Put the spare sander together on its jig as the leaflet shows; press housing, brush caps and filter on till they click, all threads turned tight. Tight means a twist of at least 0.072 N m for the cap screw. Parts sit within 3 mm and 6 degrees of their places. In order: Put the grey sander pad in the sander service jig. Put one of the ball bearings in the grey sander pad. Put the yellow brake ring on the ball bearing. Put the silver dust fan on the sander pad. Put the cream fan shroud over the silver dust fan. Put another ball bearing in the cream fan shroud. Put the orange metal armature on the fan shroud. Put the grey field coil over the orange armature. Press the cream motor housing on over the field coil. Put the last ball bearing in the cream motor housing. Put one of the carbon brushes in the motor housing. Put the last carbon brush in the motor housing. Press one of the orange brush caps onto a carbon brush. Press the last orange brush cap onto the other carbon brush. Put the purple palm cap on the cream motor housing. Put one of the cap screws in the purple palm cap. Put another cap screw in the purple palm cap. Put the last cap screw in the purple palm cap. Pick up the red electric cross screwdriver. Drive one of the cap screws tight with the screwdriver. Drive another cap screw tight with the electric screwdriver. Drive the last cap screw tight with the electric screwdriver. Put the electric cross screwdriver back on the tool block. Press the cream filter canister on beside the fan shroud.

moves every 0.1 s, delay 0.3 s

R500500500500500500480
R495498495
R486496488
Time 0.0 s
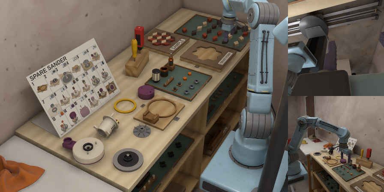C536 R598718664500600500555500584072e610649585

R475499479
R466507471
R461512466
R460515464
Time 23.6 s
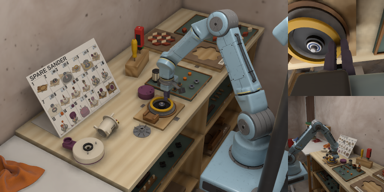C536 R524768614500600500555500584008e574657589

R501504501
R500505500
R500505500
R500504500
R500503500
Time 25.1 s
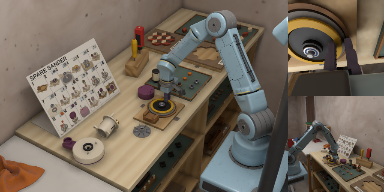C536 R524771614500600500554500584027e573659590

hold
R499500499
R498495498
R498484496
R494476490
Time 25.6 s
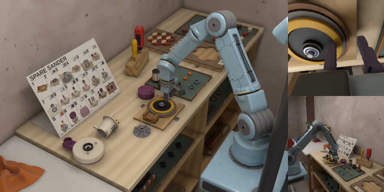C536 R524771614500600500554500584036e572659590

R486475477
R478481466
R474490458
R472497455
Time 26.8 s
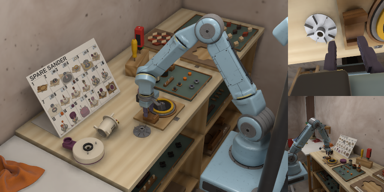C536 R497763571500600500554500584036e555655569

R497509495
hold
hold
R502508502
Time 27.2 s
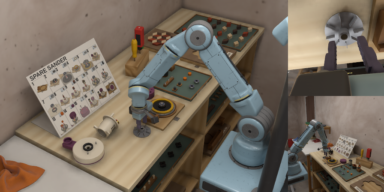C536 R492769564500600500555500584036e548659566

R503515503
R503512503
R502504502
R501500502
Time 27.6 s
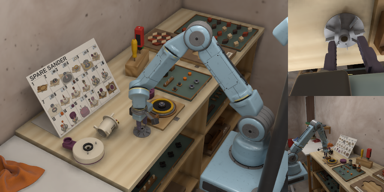C536 R493773564500600500554500584036e547660567

R500500501
hold
hold
R500500500500500500464
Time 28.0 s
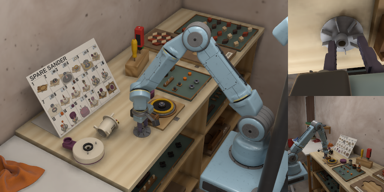C536 R493774565500600500554500584036e546661568

hold
hold
hold
hold
hold
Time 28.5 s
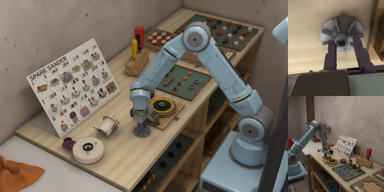C536 R494774565500600500554500584022e547661568

R500493501
R501481501
R504470505
R508462513
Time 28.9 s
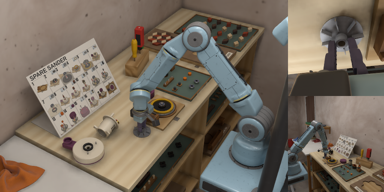C536 R494774565500600500554500584021e547660567

R514463523
R520472532
R524485540e528491514
R528495545e525496519
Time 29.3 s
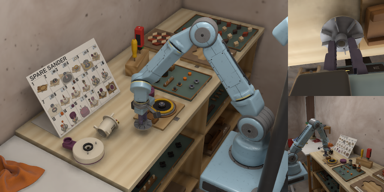C536 R496760569500600500554500584021e558653567

R529502547
R528507547
R524511540
R518515528
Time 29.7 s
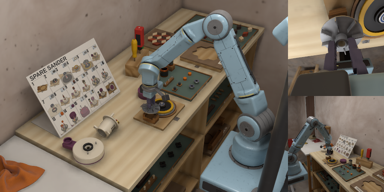C536 R507754587500600500554500584021e569650574

R510513515
R504507506
hold
hold
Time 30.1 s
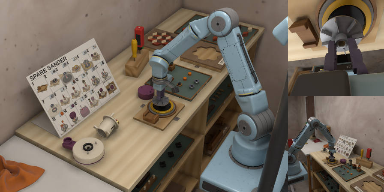C536 R517759602500600500554500584021e572653580

hold
R500500500
R500501500
R500503500
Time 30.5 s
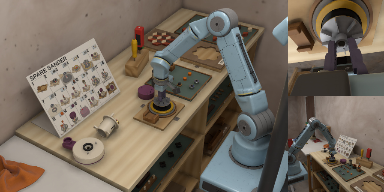C536 R517760602500600500554500584021e572653581

R500504500
R500504500
R500504500
R500504500
R500504500
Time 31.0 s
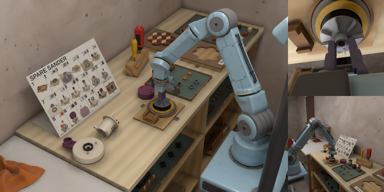C536 R517762602500600500554500584021e571653581

R500504500
R500503500
hold
R500501500
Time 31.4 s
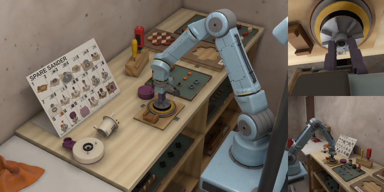C536 R517764602500600500554500584021e570654582

hold
hold
R500500500
hold
hold
hold
R500500500500500500535
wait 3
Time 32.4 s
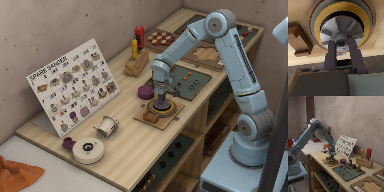C536 R517764602500600500554500584021e570654582

hold
hold
hold
R499500499
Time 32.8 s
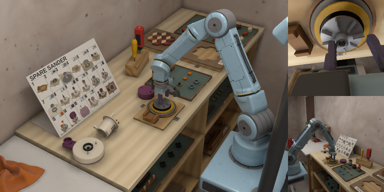C536 R517764602500600500554500584056e570654582

R498497498
R496487496500502500500
R489479491500506500500
R476480480500509500500
R466487471500511500500
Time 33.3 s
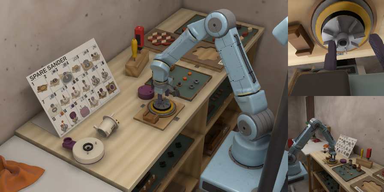C536 R516762602500600500555500583056e570653581

R461493467500512500500
R460497466500512500500
R459500465500512500500
R459501465500512501500
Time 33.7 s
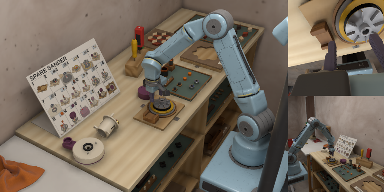C536 R503755591500600500568500573056e564653573

R460501466500512501500
R460500466500512500500e472514487
R459501465499512500500
R460501466499512500500
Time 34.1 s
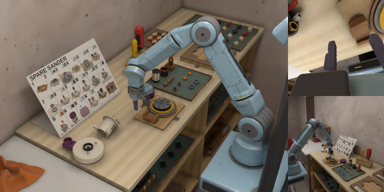C536 R485755576500600500580500560056e551657566

R460501466500512500500
R460501466500512501500
R459501466500511501500
R460501466500511500500
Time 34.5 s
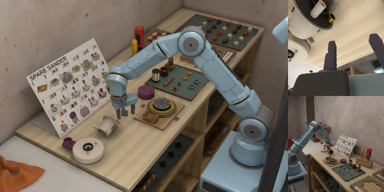C536 R467755561501600500590500544056e538664559

R460501465500512500500
R460502466500512501500
R460505466500512501500
R464509470500511500500
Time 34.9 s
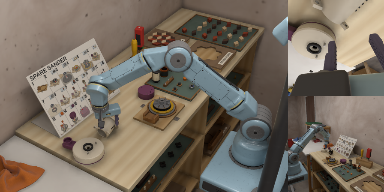C536 R450756546501600500596499527056e525675548

R474513479500509500500
R485513488500506501500
R494508496
R498502498
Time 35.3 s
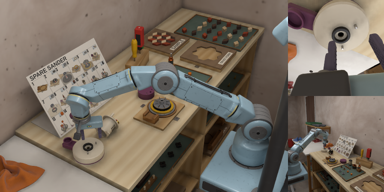C536 R435759533501600500599499511056e514691537

hold
R500500500
R501502501
R501507501
R502512500
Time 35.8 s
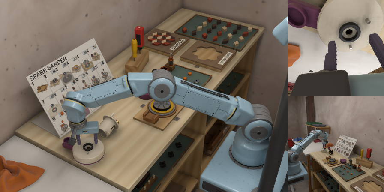C536 R433761532500600500600500509056e513694536

R502514500
R501511501
R502507501
hold
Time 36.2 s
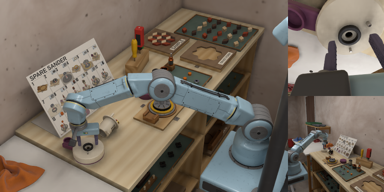C536 R434765532500600500600500509056e513694537

hold
hold
R500500500500500500460
R500500500500500500460
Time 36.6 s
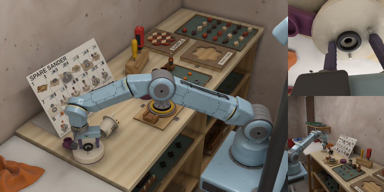C536 R434767532500600500600500509056e513694537

R500500500500500500460
R500500500500500500460
R501500500500500500490
R500500500500500500490
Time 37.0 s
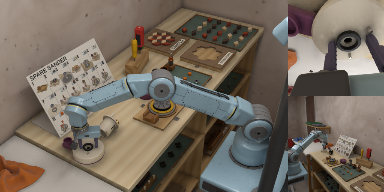C536 R434767532500600500600500509042e513694537

R500499500500500500490
R500491500500498500500
R502479501500494500500
R506465505500489500500e509482507
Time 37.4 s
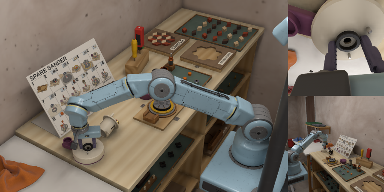C536 R434767532500600500600500509041e513694537

R511456509500485500500e514474511
R521457517500484500500
R529467523500483500500
R536479530500483499500
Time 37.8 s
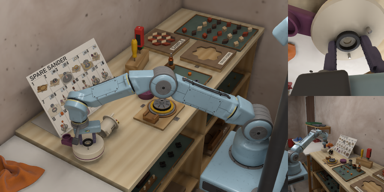C536 R436757534500600500598500521041e517686540

R540490532500483499500
R541497533500483500500
R541499534500483500500
R542500534500483499500
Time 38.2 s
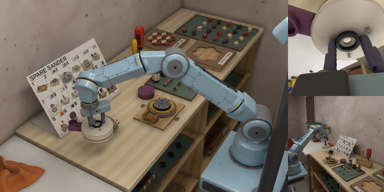C536 R449744545500600500589500545041e530670549

R542500534501483499500
R541501533501483500500
R541501533500483500500e531484520
R542501534500483500500e532486520
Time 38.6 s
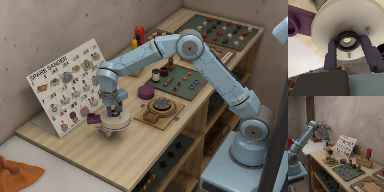C536 R468744559500600500574500567041e544659558

R541501534500483500500
R541500533500483499500
R541500534501484499500
R541502534501483500500
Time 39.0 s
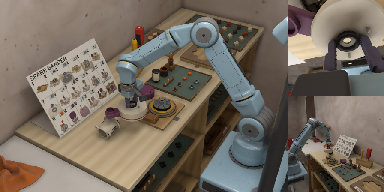C536 R486745574499600500554501584041e558652566

R541505533500483500500
R539512532500483500500
R536519529500484500500
R525523520500487500500
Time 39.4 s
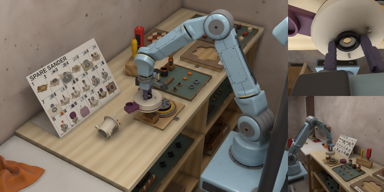C536 R504746588500600500531500595041e571648571

R513524511501490500500
R505517504501494500500
hold
R500499500500500500500
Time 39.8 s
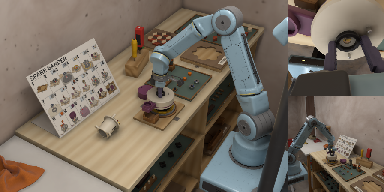C536 R517754599499600500509501600041e575650578

R500499500
hold
R500500501
R500501502500499500500
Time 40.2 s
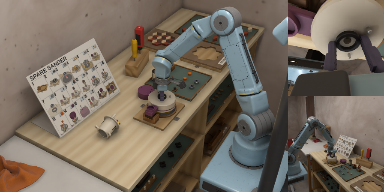C536 R518757599500600500506500600041e574651579

R500503501
R500504500
R500504500
R500504500
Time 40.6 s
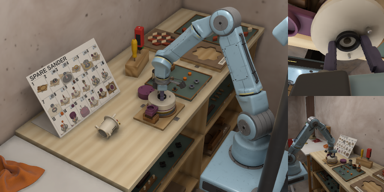C536 R518758600500600500505500600041e574651579

R500505500e498503505
R500500500500500500500
hold
hold
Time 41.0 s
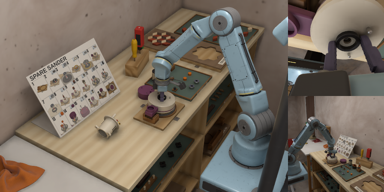C536 R518759600499600500505500600041e574652580

hold
hold
hold
R500497500501500499500
R500495500
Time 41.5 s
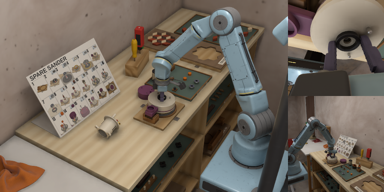C536 R518759600499600500505500600041e574652581

hold
hold
hold
hold
R501500499
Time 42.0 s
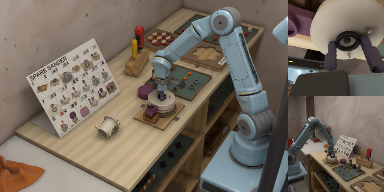C536 R518758600500600500505500600041e574651580

R502501499
R502502499
R501503500
R500504500
R500504500
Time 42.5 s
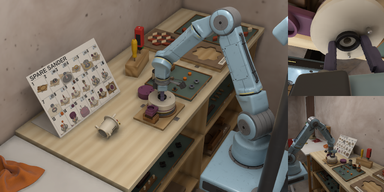C536 R519758599500600500505500600041e574651580

R500504500
R500503500
R499503500
R500503500
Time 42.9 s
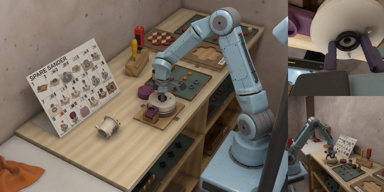C536 R519760599500600500505500600041e573652581

hold
hold
hold
R500501499
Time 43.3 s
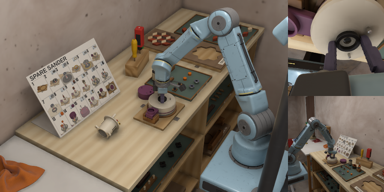C536 R518761599500600500505500600041e573652581

hold
hold
R500500500
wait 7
R500500500500500500510
R500500500500500500507
hold
hold
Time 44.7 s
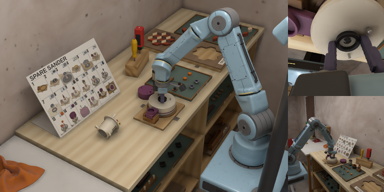C536 R518761599500600500505500600041e573652581

hold
R500500499
R500500498
R501494499
R502484502
